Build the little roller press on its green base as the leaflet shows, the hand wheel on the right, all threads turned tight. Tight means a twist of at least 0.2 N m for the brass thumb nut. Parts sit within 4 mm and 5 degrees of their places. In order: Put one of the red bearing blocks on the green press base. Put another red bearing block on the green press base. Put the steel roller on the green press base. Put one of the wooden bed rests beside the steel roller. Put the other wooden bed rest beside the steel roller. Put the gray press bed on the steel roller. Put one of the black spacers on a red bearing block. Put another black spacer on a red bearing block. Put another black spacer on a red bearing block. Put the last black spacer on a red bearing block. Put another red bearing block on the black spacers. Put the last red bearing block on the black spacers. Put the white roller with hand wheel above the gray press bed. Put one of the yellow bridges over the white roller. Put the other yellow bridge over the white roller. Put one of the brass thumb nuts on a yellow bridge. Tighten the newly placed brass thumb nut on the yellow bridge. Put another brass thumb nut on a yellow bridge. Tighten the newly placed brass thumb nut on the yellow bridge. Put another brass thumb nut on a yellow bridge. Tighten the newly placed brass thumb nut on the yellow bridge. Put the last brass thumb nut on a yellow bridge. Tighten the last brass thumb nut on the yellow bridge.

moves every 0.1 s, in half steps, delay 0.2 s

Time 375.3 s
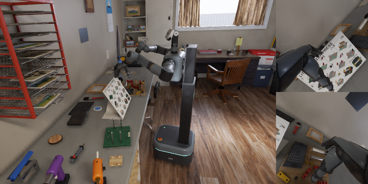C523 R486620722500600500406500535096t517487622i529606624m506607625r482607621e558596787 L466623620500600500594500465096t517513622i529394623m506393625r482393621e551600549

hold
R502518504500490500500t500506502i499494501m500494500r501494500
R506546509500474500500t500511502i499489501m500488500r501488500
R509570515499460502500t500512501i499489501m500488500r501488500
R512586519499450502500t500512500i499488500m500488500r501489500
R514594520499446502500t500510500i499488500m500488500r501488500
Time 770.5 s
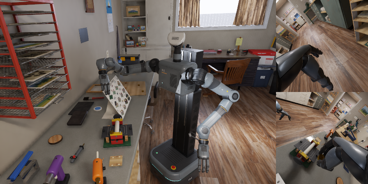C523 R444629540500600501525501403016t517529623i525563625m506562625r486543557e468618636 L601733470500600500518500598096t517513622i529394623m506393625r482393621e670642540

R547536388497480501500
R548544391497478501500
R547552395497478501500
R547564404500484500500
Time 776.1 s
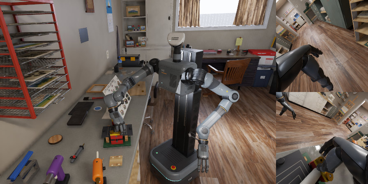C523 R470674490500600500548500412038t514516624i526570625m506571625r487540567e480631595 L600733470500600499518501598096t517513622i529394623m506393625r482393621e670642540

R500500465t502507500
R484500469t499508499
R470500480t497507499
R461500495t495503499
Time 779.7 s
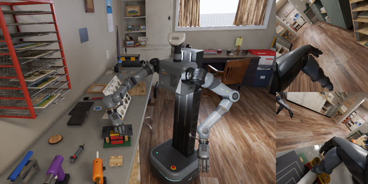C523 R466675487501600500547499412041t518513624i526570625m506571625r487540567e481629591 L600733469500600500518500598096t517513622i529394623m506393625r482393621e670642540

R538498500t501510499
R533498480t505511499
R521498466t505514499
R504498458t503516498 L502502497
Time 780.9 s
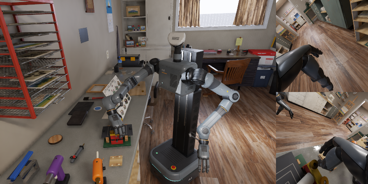C523 R466675484501600499549499413021t515533622i526570625m506571625r487540567e482628588 L601733469500600500518500598096t517513622i529394623m506393625r482393621e670642540

R540502522t507489502e487516532
R543500498t507497501
R534500479t502502500 L504502498
R517502468t500506500
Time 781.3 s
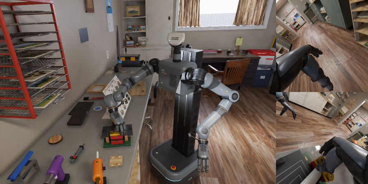C523 R470675490500600499548499412037t517517624i526570625m506571625r487540567e480631595 L600733470500600499518501598096t517513622i529394623m506393625r482393621e670642540

R499502467t498507499
R481500470t496507499
R466500479
R456502495t495501500
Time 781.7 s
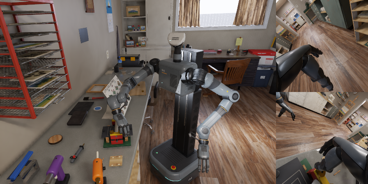C523 R474675483501600500548499412031t521522624i526570625m506571625r487540567e483629587 L601733470500600499518501598096t517513622i529394623m506393625r482393621e670642540

R459502513t496498500
R469502532t497496501
R485502544t499494501 L499498502
R502502550t501494501 L499498502
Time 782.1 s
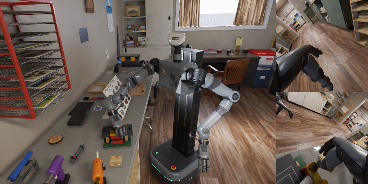C523 R466675484501600500548499413026t514528623i526570625m506571625r487540567e483627586 L601733469500600500518500598096t517513622i529394623m506393625r482393621e670642540

R512502542t503494501
R511500521
Rt502500500
Rt501502500
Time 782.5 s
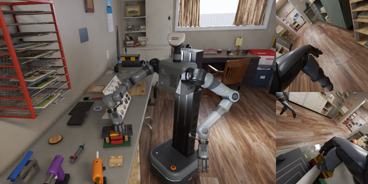C523 R466675492500600499548499412032t515522624i526570625m506571625r487540567e479631596 L600733470500600500518500598096t517513622i529394623m506393625r482393621e670642540

hold
R500498500500502500500t501507500i500495500m500495500
R500498500500504500500
Rt500506500i499495500m500495500
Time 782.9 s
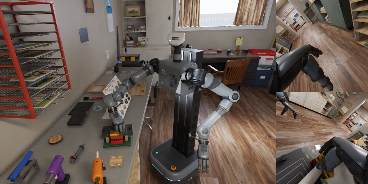C523 R467675492501600500548499412029t517524624i526569625m506570625r487540567e479631596 L600733470500600500518500598096t517513622i529394623m506393625r482393621e670642540

R500502500502502501500t500500499i499494500m500495500
Rm500495500
R500500500500502500500t500502500i500499500m500499500
R500500500500504500500t501514497i500494498m500495498r500500499
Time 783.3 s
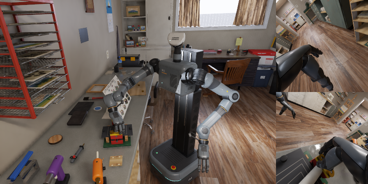C523 R467675492500600500546500411021t517526624i525564625m506564625r487540567e479631596 L600733470500600500518500598096t517513622i529394623m506393625r482393621e670642540

Rt503527492i499489496m500490495r500500497
R500500500500514500500t504534487i499484494m500486493
R500500500500536500500r500500497
R500500500497550501500t504533487i499484494m500485493r500500497
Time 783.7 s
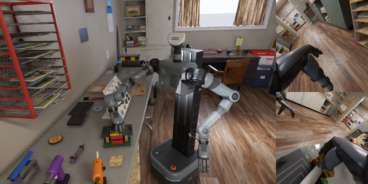C523 R467675492500600501541501409017t517529624i525562625m506563624r487541564e479632597 L600733470500600500518500598096t517513622i529394623m506393625r482393621e670642540

R498498499497554501500r500500497
R498498499500554500500r500500497 L500500500
R498500499500554500500
R498498499500554500500r500501497
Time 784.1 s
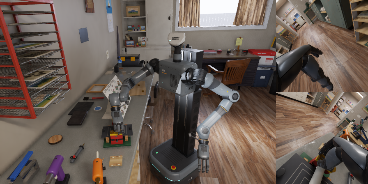C523 R467675492500600500508500400016t517530623i525562624m506563624r487541561e479637603 L600733470500600500518500598096t517513622i529394623m506393625r482393621e670642540

R497498501500556500500
R497498501500558500500
R499498502500564500500m500485493r500501498
R499498502499568502500
